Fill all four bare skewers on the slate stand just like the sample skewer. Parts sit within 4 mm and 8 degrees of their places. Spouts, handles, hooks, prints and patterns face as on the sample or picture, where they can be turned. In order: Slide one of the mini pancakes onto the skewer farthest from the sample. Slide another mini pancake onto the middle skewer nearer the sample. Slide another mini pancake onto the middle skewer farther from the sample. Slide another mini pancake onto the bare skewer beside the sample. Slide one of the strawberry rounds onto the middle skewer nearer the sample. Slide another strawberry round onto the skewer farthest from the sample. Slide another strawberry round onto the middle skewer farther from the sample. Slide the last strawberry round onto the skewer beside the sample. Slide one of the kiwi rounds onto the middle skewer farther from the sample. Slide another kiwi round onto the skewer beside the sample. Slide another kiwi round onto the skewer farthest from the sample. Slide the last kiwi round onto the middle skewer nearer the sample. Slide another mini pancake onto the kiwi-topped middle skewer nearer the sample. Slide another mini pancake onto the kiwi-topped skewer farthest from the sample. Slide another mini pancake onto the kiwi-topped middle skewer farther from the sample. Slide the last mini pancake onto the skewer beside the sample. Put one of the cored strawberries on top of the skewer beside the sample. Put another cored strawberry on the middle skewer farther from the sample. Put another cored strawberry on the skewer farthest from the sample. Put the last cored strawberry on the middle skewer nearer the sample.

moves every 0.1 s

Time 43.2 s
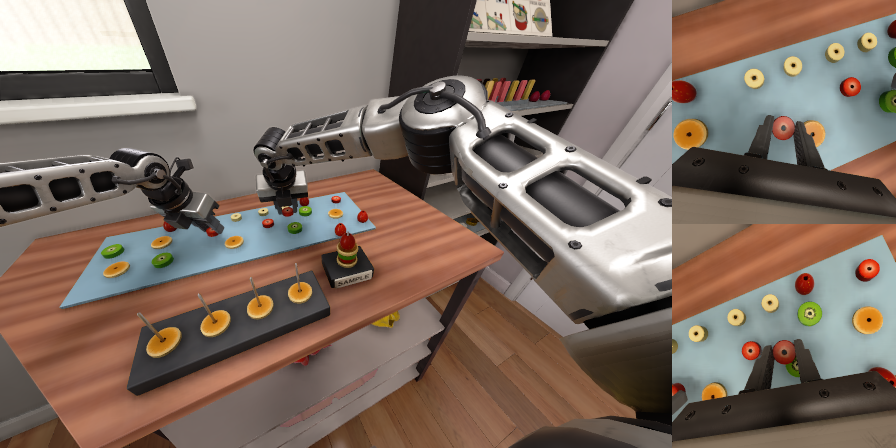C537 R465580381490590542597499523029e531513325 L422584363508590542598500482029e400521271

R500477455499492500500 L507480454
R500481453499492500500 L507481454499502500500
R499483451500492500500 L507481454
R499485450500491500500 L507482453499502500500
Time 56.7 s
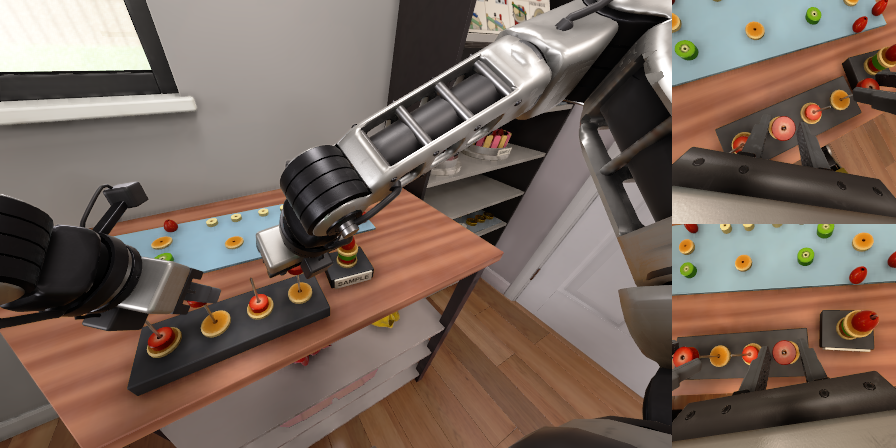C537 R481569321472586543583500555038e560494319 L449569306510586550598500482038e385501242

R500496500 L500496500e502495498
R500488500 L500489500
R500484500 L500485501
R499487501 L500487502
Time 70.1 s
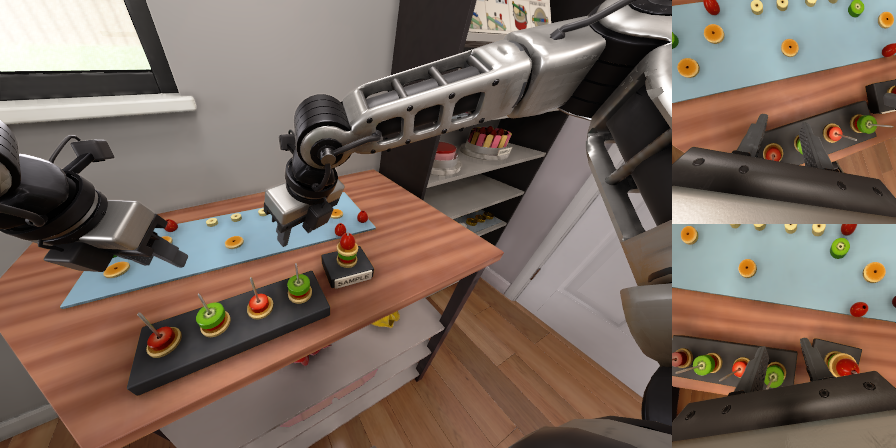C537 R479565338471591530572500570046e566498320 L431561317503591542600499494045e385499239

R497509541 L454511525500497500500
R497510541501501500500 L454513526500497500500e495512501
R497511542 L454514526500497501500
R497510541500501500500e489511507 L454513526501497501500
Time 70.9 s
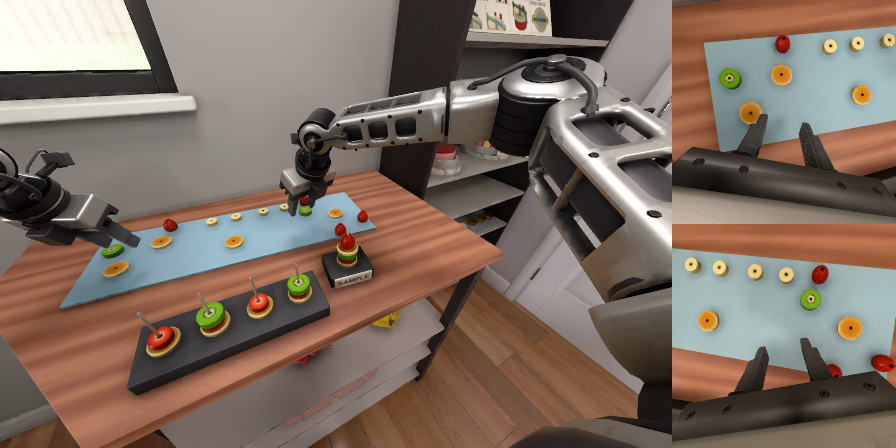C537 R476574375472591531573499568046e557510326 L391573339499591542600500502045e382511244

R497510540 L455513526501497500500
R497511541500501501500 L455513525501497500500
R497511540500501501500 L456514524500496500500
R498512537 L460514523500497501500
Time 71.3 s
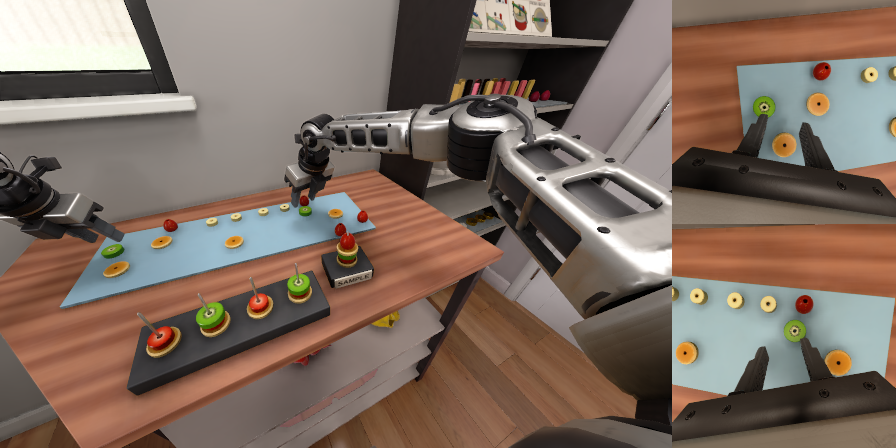C537 R474579392472591531574500567046e547519329 L371579349498591542600499507045e385519254

R498511527501501500500 L470513518501498501500
R499510516 L481511511
R500505508 L491506506500499500500
L498502502500499500500
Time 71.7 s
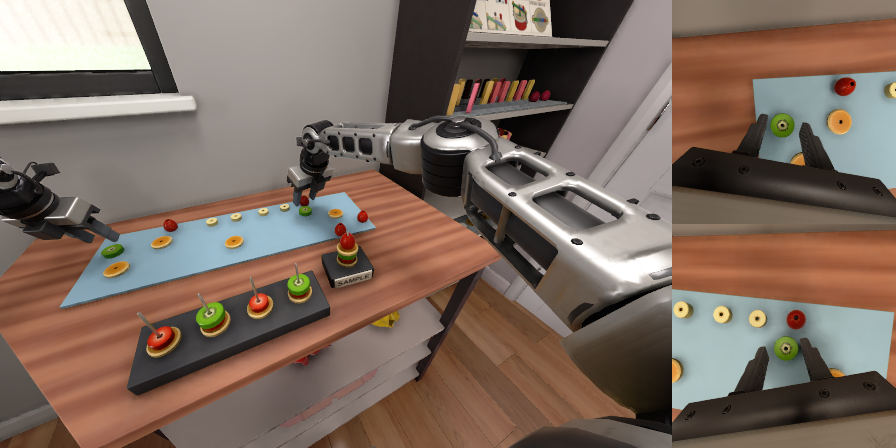C537 R474583398472591532575500566046e539525329 L364583353497591542600499509045e390526263

hold
hold
R500505500 L500505501
R500512501 L500512501
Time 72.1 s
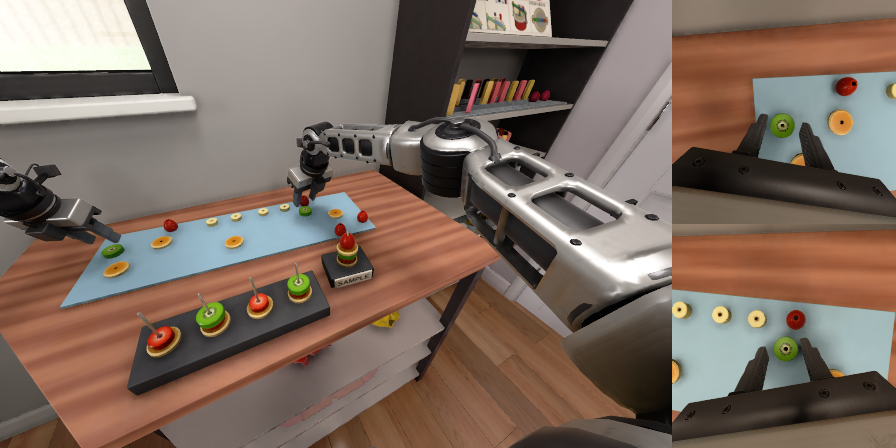C537 R474584398472591532575500566046e539525329 L364584353497591542600500509045e390526263

R499517501 L500516500
R499517500 L500517500
R500514500 L500515500
R500510500 L500510500
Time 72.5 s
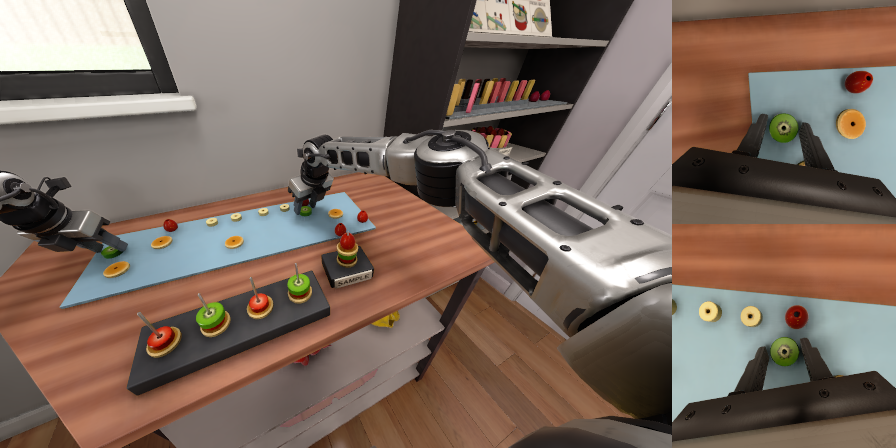C537 R474590398472591532575500566046e538529329 L364590354497591542600500509045e391530263

R500505500
hold
hold
R500500500500501500489 L500500500500500500490
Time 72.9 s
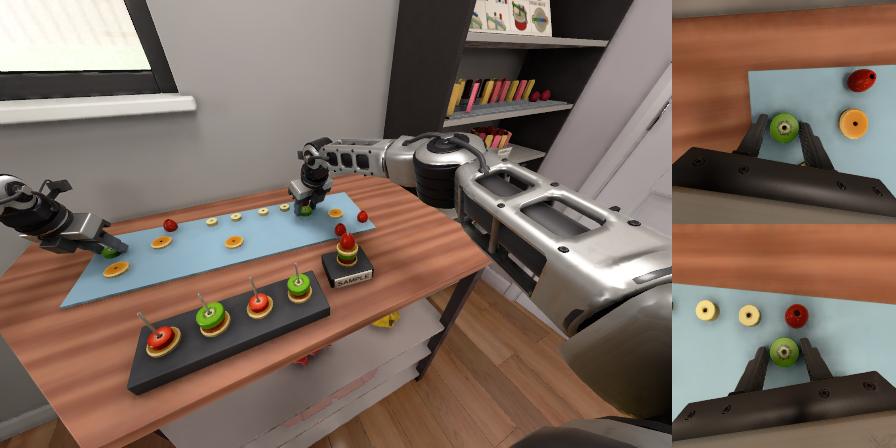C537 R474591398472591532575500566046e538530329 L364591353497591542600500509044e390530263

hold
R500500500500500500500
hold
R500499499 L501499500
R499496491 L504492497
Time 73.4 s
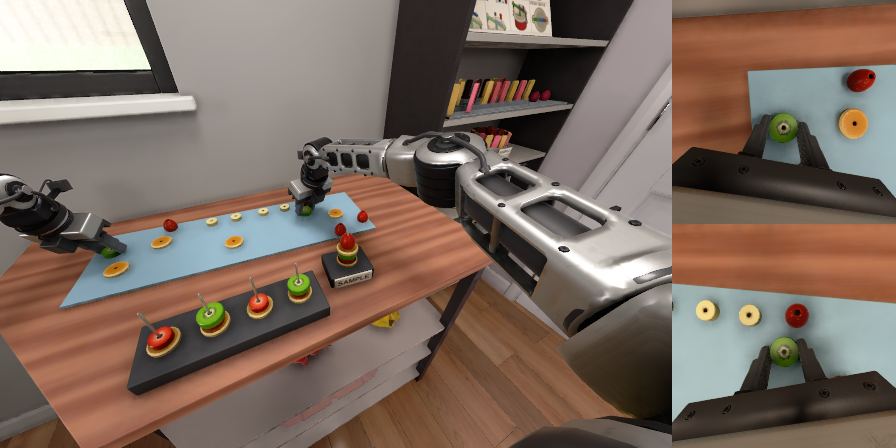C537 R474591398472591532575500566036e538530329 L364591353497591542600499509037e390530263

R498492482 L508483493
R497487469500499500500 L519477484500501500500
R496485460500497500500 L529476476500502500500e482470468
R495483456500497500500 L534478472500502500500
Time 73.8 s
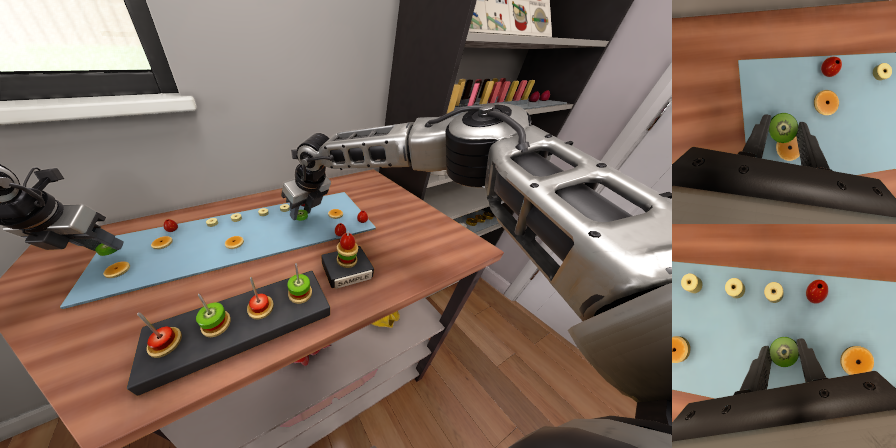C537 R472586384471590532574499568036e547522329 L374582346497590543600500507037e384521253

R494483455499497500500e515474495 L536481470500502500500
R494483455499496500500 L537483470500502500500
R494482455500496500500 L537484470500502500500
R495482456500497500500 L537485469499503500500
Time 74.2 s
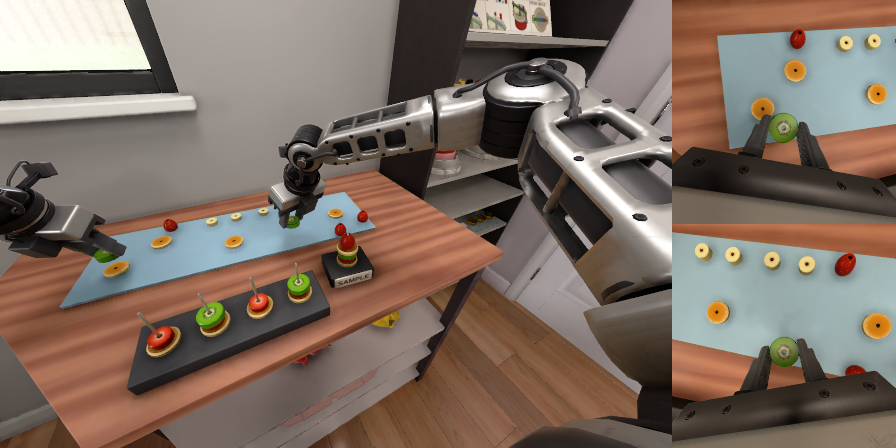C537 R470577364470590531570499571036e553511327 L390574333498590543600500504037e380513240

R495483455499497500500 L538485469499503499500e496487478
R495483455499496499500 L538486470500502499500
R494482456500496499500 L538486469500502500500
R493483456500496500500 L537486469499503500500
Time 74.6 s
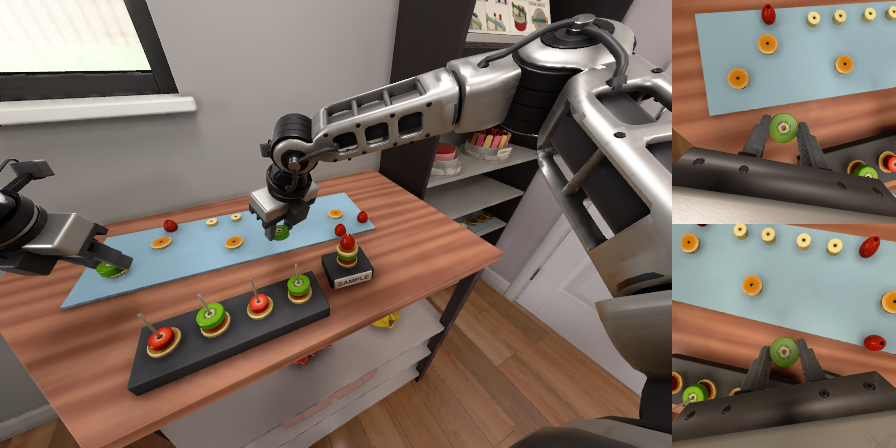C537 R468570344469590529566499575036e555503324 L407568319499590543600500501037e378509231

R494484455499497500500 L537486470
R495485455499497500500e496482491 L538488470499502500500e502491489
R495486455500497500500e494481490 L538490469500503500500e503490491
R494488456500496500500e492484491 L537492470500503499500e503491494
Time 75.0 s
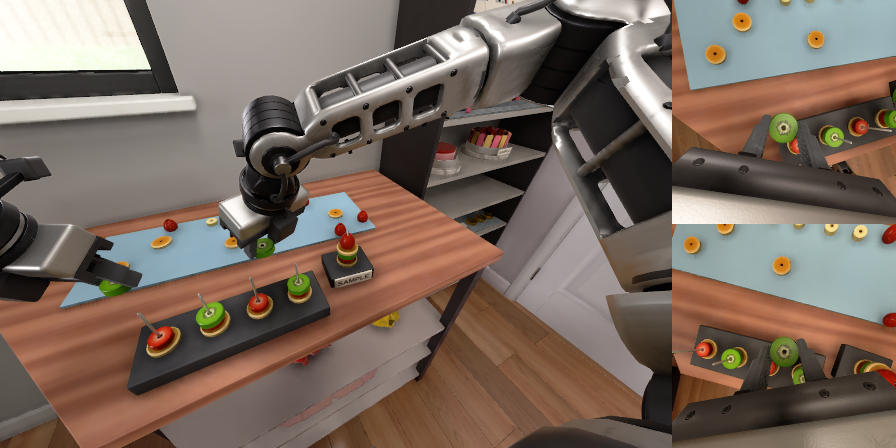C537 R466564325467590527563499578036e553495320 L423563306501590543600500497037e379505226

R495492459 L534496473e503492498
R496500471499498500500 L524502480499502500500e502495501
R498506483500498500500 L514507489e501498503
R499506493 L506506496e500500502
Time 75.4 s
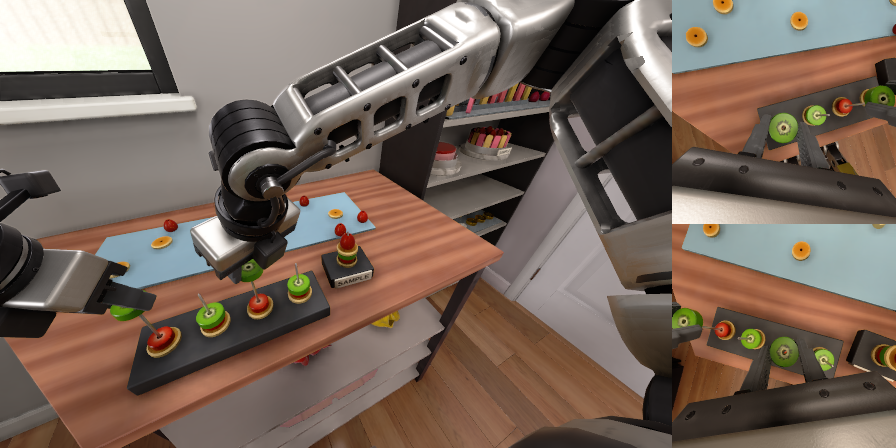C537 R465564313467591526560499580036e549491318 L432564299502591542600500495037e380502226

L502503499
hold
L500500500
R500501500
R500503500 L500502499
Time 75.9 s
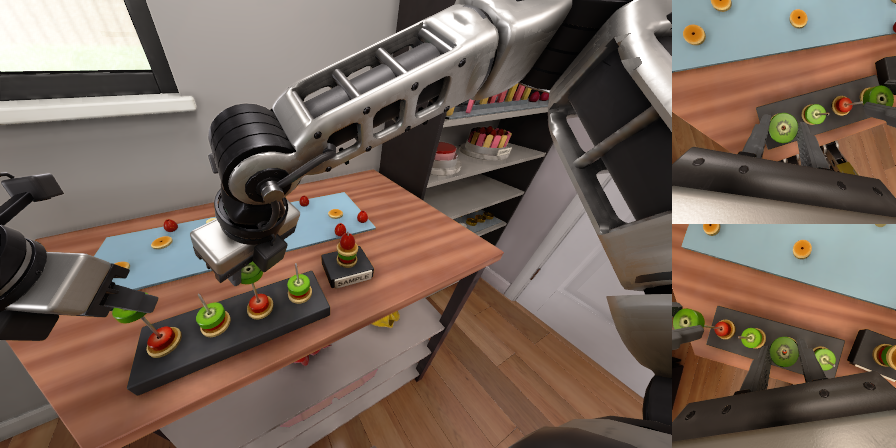C537 R465564313466591526560499580036e549492318 L432564298502591542600500495037e380502226

R500504499 L501504498
R499505499 L501506499
R500506500 L500506500
R500506500 L500506500
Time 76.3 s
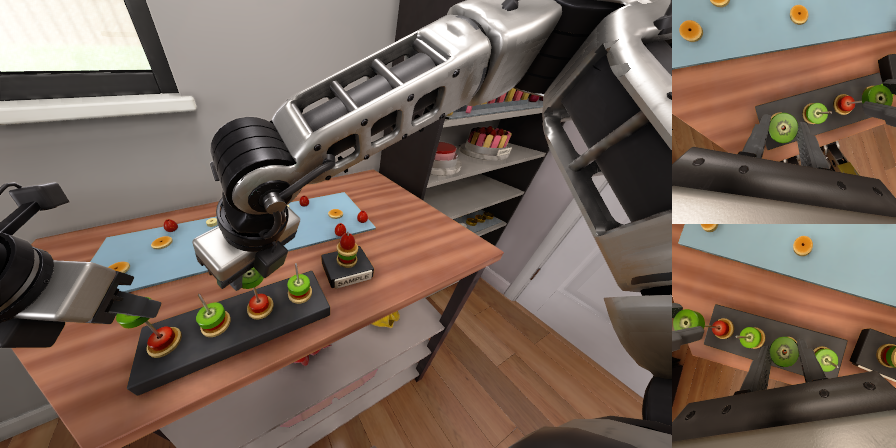C537 R464567313466591526560500580036e548492318 L433567298502591542600500495037e380503227

R500506500 L500506500
R500505500 L500505500
R500504500499500500510 L500504500500500500509
hold
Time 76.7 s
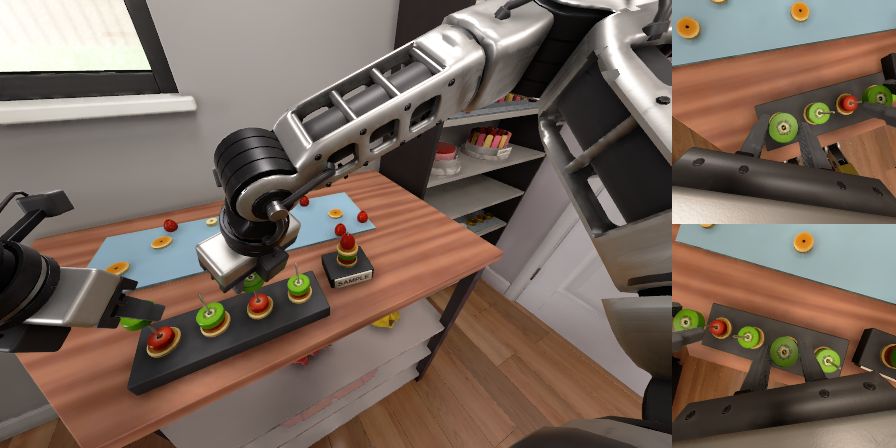C537 R464569313466591525560500580036e548493319 L433569298502591542600500495046e379504227

hold
hold
hold
hold
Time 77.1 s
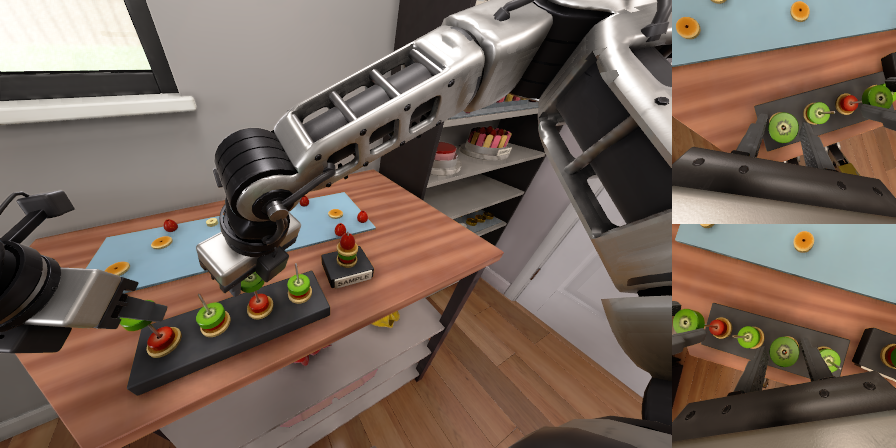C537 R464569313466591525560500580046e548493319 L433569298502591542600500495046e379504227

R500498500 L500498500
R500491500 L500491500
R500485501 L500485500
R498485502 L500485502
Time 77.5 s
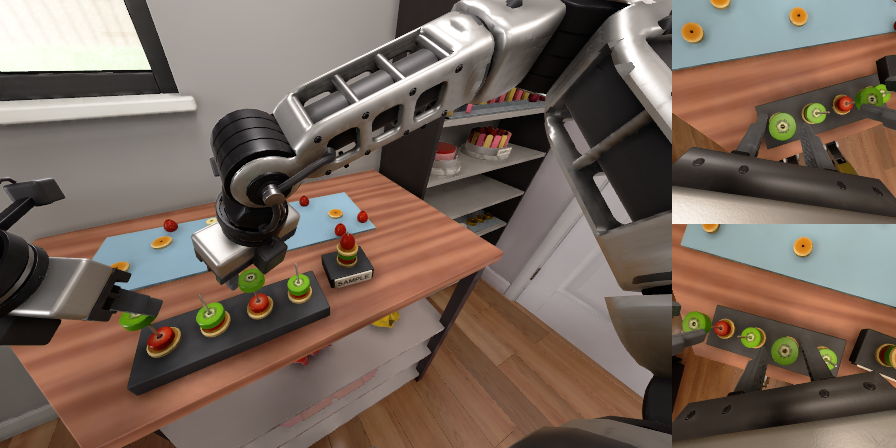C537 R464564313466591525560500580046e549492318 L433564298502591542600500495046e380503226

R497490502 L500490504
R498495501 L500495503
hold
hold
hold
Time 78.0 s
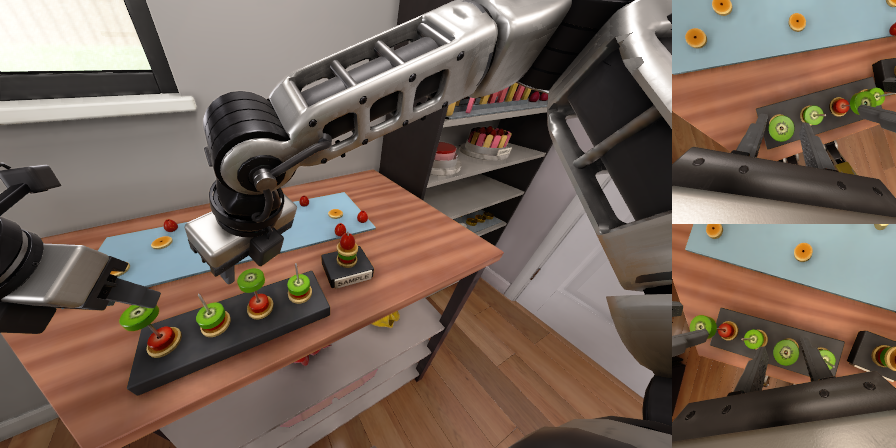C537 R464562314466591525560500580046e549492318 L433562299502591542600500495046e380502226

R500500501500500500467 L500500500500500500467
hold
hold
hold
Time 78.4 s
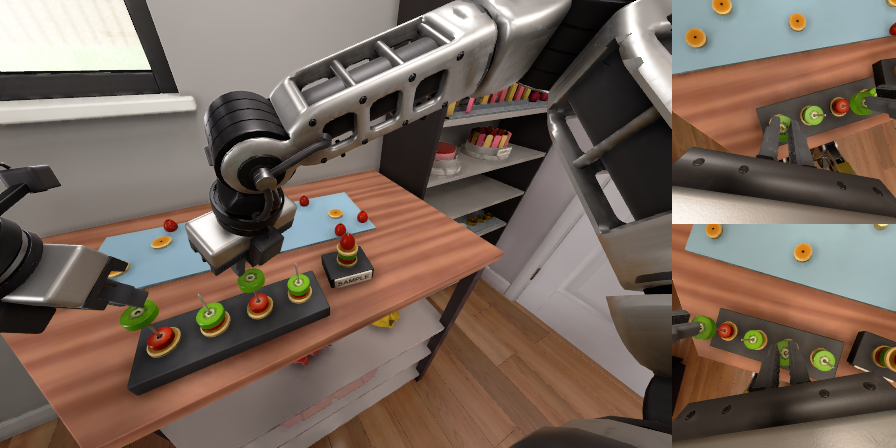C537 R464562314466591525560500580013e549492318 L433562299502591542600500495013e380502226

R500505500 L500505500
R500512500 L500513500e500501503
R500517500 L500517500e499502503
R500518500 L500514500e499504504
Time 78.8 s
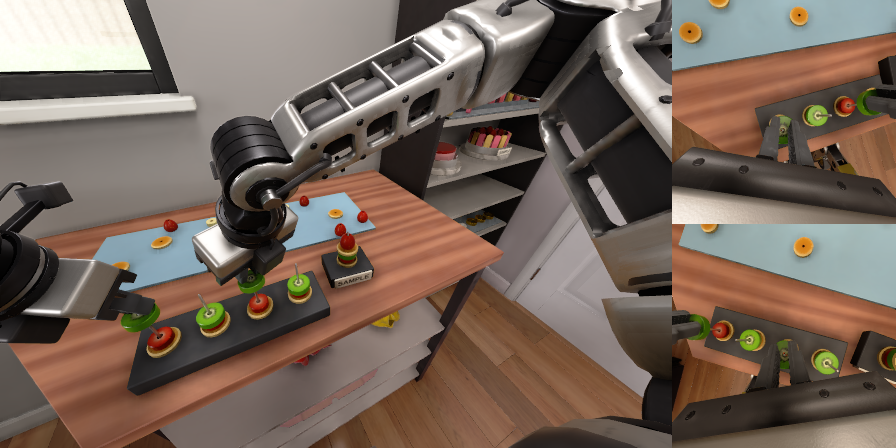C537 R464567314466591525560500580013e548493319 L433567299502591542600500495013e380503227

R500520500 L500514500e498504503
R500523500 L500517500
R500523500 L500518500
R500519500e492505502 L500518500
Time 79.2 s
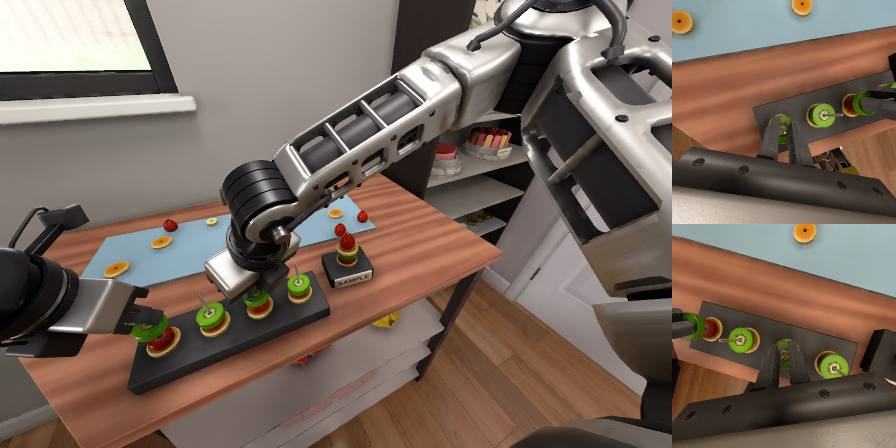C537 R464577314466591525560500580013e545497321 L433574299502591542600500495013e379505229

R500512499e494501500 L500516500
R500505500e498501500 L500513500
Re500502501 L500508500e498508502
L500504500
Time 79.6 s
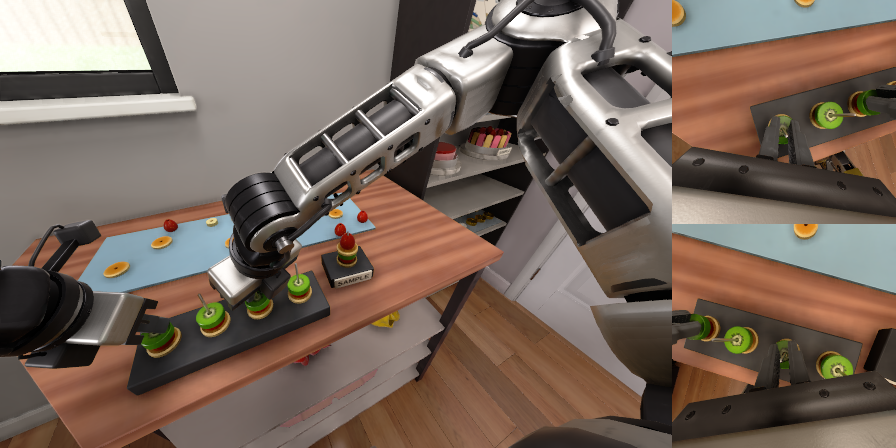C537 R464578314466591525560500580013e544497321 L433578299502590543600500495013e379508231

hold
hold
R500492500500500499537 L500491500500500499537
R499483502500501499500 L498479501
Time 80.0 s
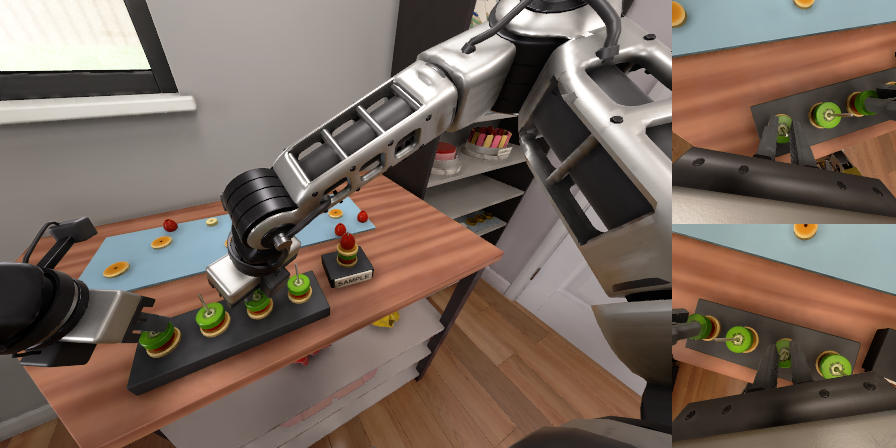C537 R464576314467591525560500580033e544497321 L433576299503590543600499495033e379508230

R495474509500504500500 L491467506500500500500
R490472517500508501500 L483464513
R484480526500510500500 L474474521500501500500
R481491531500510500500 L466487526500502500500e499502496
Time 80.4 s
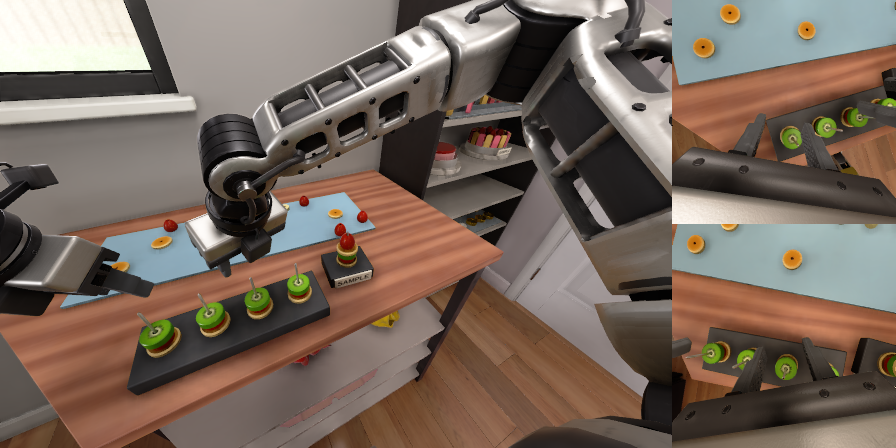C537 R458567323470591529569500572050e543494319 L424563306503590543600500494050e378506226

R479502534500510500500 L461501528e499504501
R480508534501510500500 L462508529500501500500
R480511533501510500500 L462514528500502500500
R480512533500510500500 L463516528
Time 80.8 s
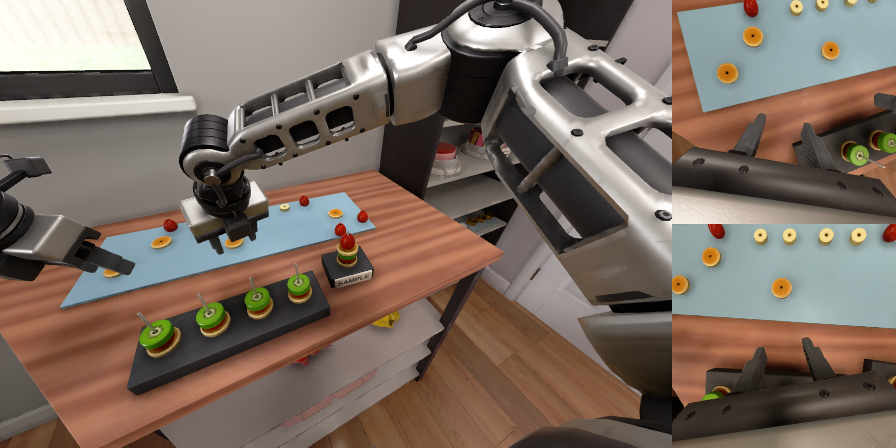C537 R449570337475591533579500561050e534499320 L407567318504591542600499492050e378509228

R480513533500510500500 L463516528500501501500
R480513533501510500500 L463516527500501501500
R480513533501510500500 L464517527
R481514532501510501500 L464517527501501500500
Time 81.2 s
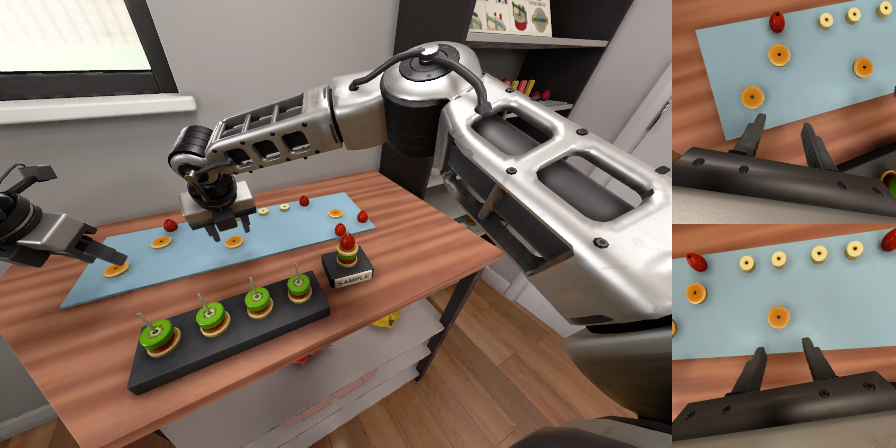C537 R440576351481591537588499548050e522508320 L391575330505591541600499490050e378514235

R482515531500510501500 L465517527
R483514528500509500500 L468517524500501501500e506511522
R487512520501506500500 L477515517e506507519
R493510512501504500500 L486511510
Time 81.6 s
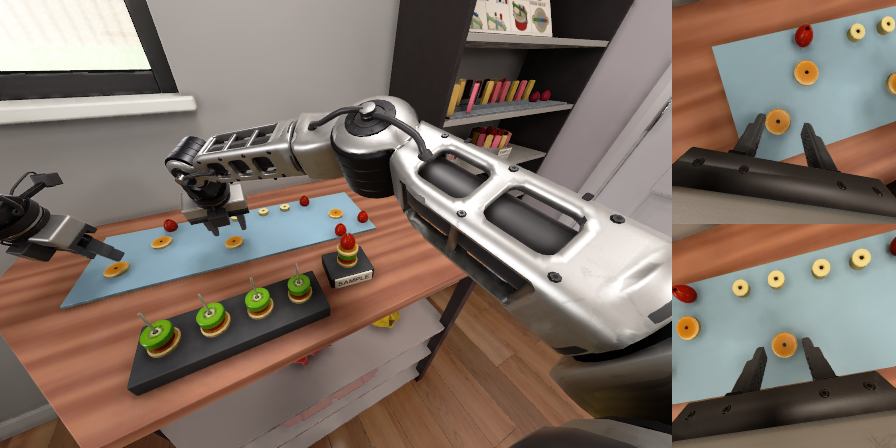C537 R434582361485591539593500538050e510519316 L379582338505591541599500489050e380519244

R497505506 L493506504501500500500
R499502502
hold
hold
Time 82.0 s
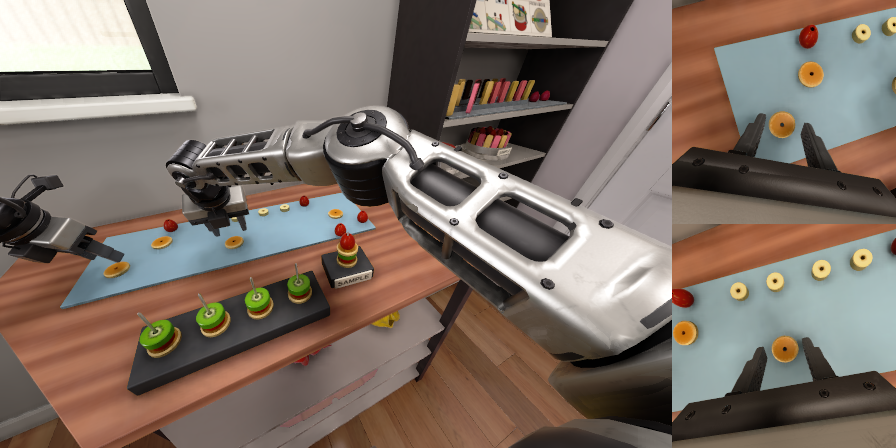C537 R434583362485591539593499536050e508521316 L378583339505591542599500489050e380520245

R499505500 L501505501
R499511500 L501512501
R499517500501500501500 L501517501
R499517501 L501518500
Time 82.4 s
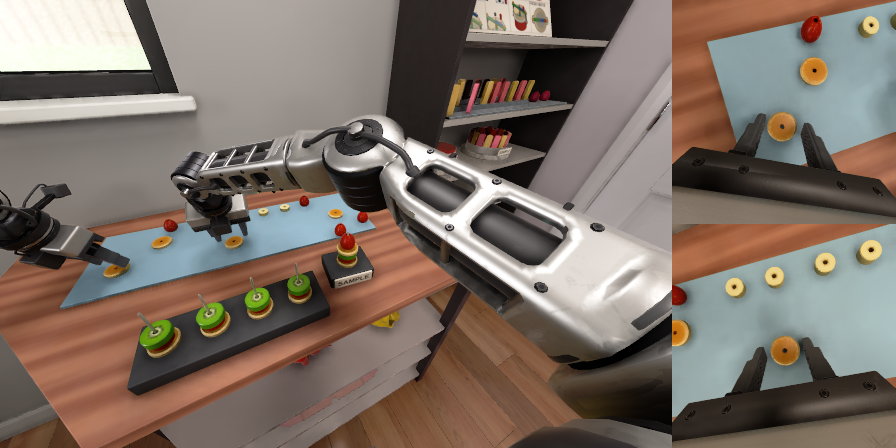C537 R433588362485590540593500536050e508523316 L378588339505591542599500489050e380522246

R499514500 L500514500
R499509500 L500509500
R500505500 L500504500
hold
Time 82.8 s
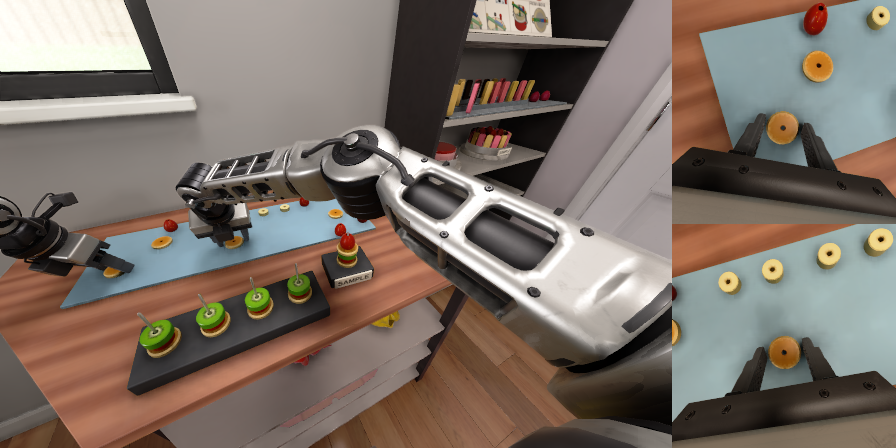C537 R433592363484590540593500536050e508525316 L378592339505591542599500489050e380523247

hold
R500500500500501500490 L500500500500501500490
hold
hold
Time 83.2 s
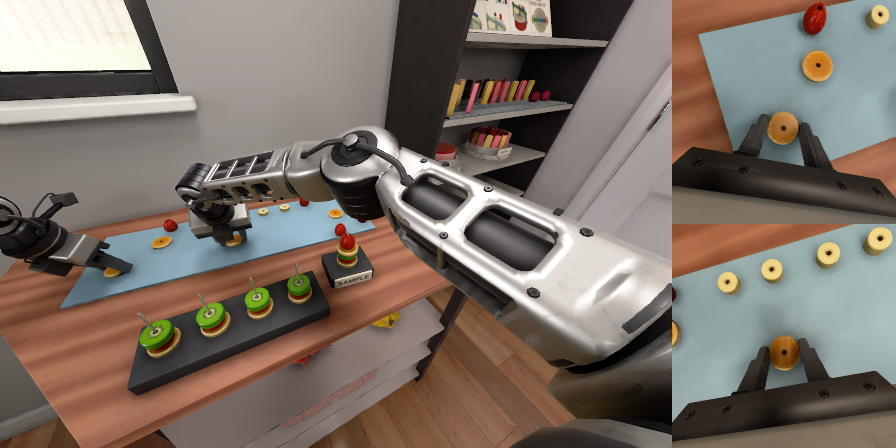C537 R433592363485590540593500536041e507525316 L378592339505591542599500488044e380524247

hold
R500498499 L501499500
R502491497500499500500 L504491497
R505482493 L508481493
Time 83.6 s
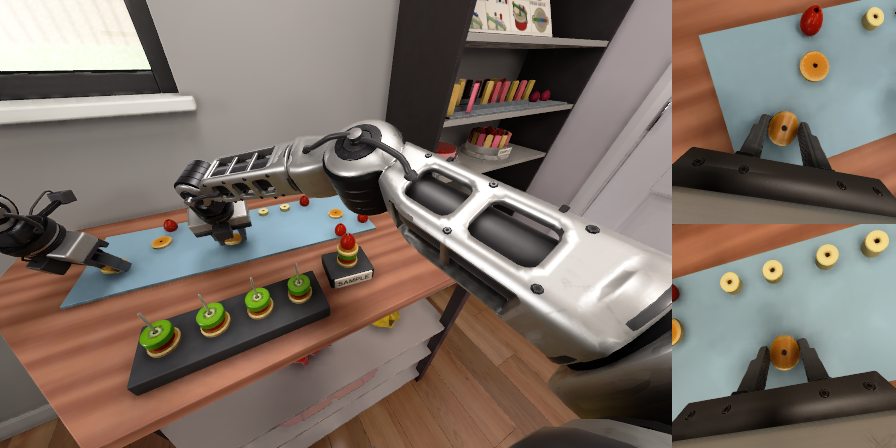C537 R434589362485590540593500536041e508524316 L379589339505591542599500488040e380523246

R511475483500497500500e518470506 L519474485
R516473474500494500500e526463507 L529473477500501500500
R520474469500493500500 L536474472
R522476466499493500500 L538477471499502500500
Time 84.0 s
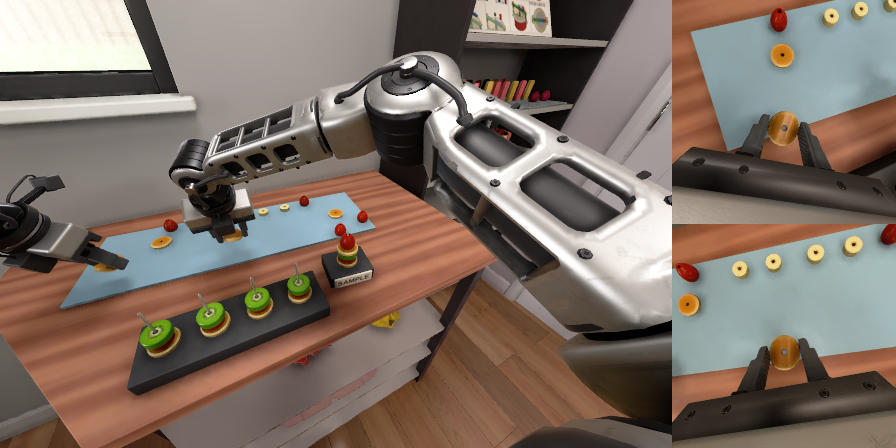C537 R441578350481590539590500544041e518510319 L392578329506590542599500487040e378516237

R522479464499493500500 L539480471e498486480
R523480464500493499500 L539481470e499487481
R523481464500492499500 L540481469500502499500e499490482
R523481463499492500500 L540482470
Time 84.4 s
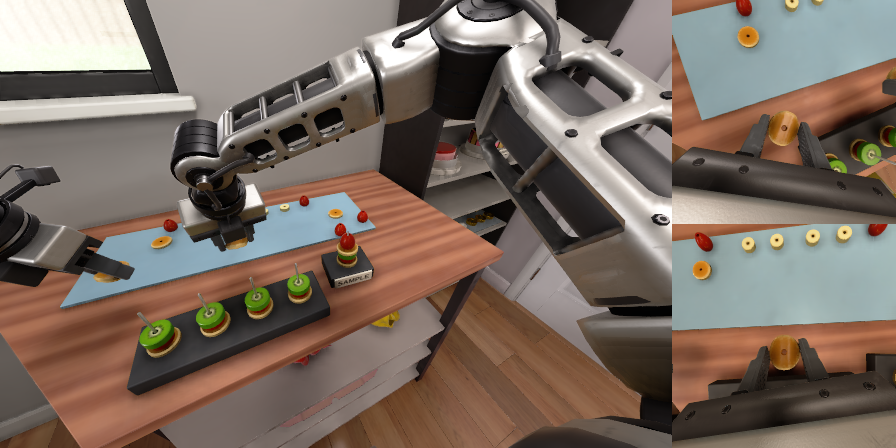C537 R451569335477590537584500554041e531498319 L410569316507590542599500484040e377511228

R523482463499493500500 L540482470499502500500
R523483463500493500500 L540484470
R522486464500493499500 L539487470500501500500
R521491466499493499500e518486493 L536492472500502499500
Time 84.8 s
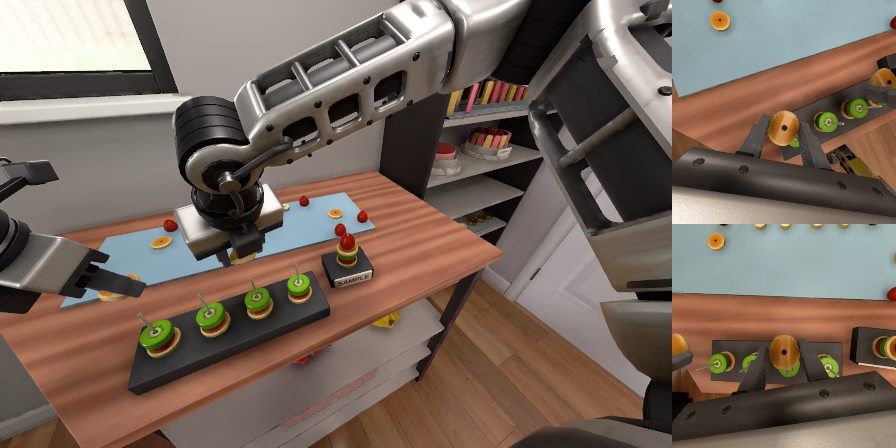C537 R461563319473590534578499563041e542490316 L427563303507590542598500482040e378507224

R515500476499495500500 L526500480
R508507487500497500500 L515507489
R503507495 L506507496
hold
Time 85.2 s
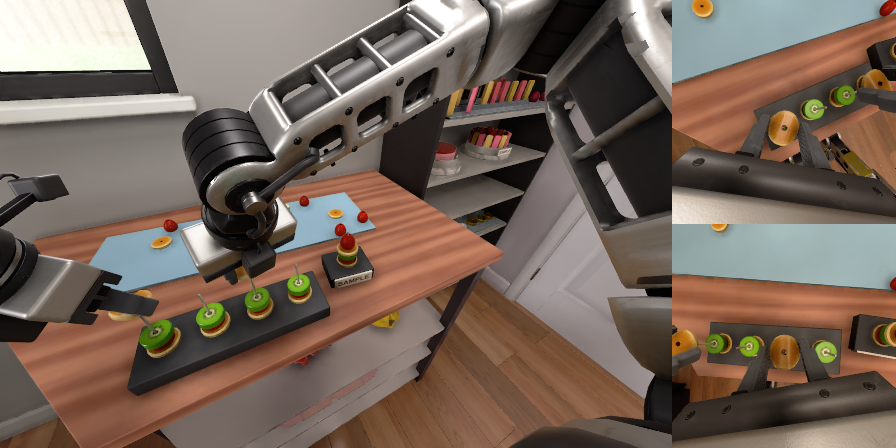C537 R465564314472590533576499566041e545488315 L433565298508591542598500481040e378506224

hold
hold
R499503499499500500500 L500503500
R499506499 L500506499
R499508499 L500507499
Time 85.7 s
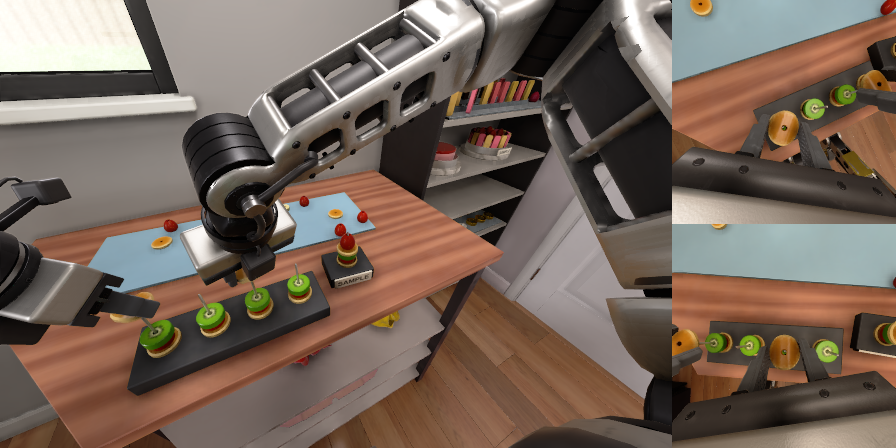C537 R464566313472591532576500566041e544489316 L433566298508591541598500481040e378507224

R500508499 L500507500e501498501
R500507500 L500507500
R500505501 L500505500
R500504500 L500504500
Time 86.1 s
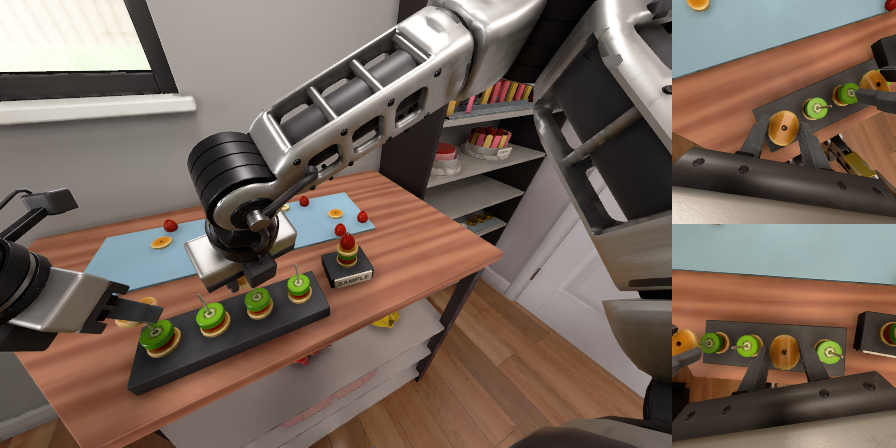C537 R464568313472591532576500566041e543490316 L433568298508591542598500481040e378507225

R500503500500500500511 L500503500500500500511
R500502500
L500501500
hold
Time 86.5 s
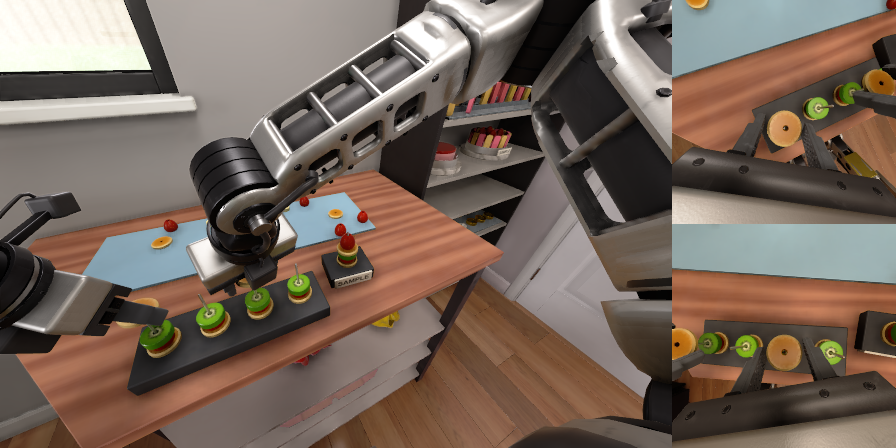C537 R464569313472591532576500566052e543490317 L433569298508591542598499481051e378507225

R500498500 L500499500
R500490500 L500490500
R500482500 L500482500
R499483501 L501482501
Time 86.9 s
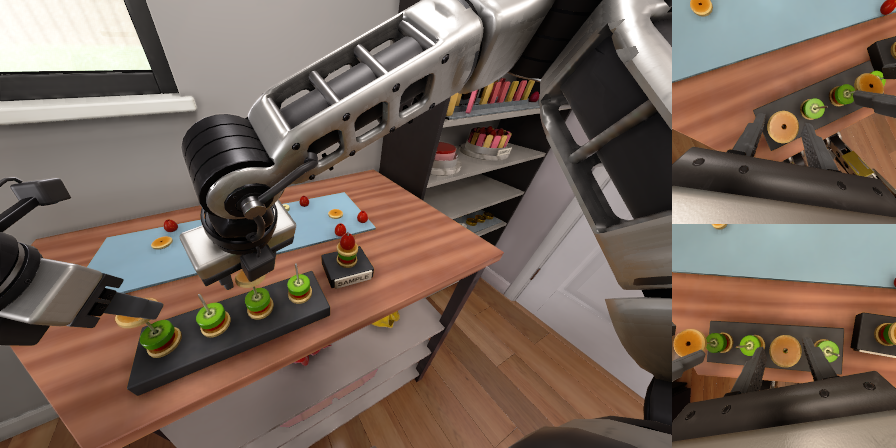C537 R464564313472591532575500566052e544489316 L433564298508591542598500481051e378506224

R498488503 L501488504
R498494503 L501494503
L500498501
hold
hold
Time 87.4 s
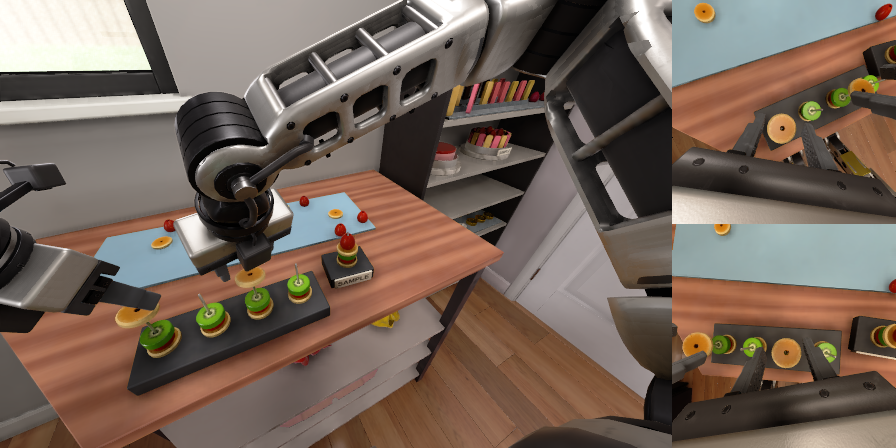C537 R464562314472591532576500566052e545488315 L433562299508591542598500481051e379505225

R500500500500500500462 L500500500500500500462
hold
hold
hold
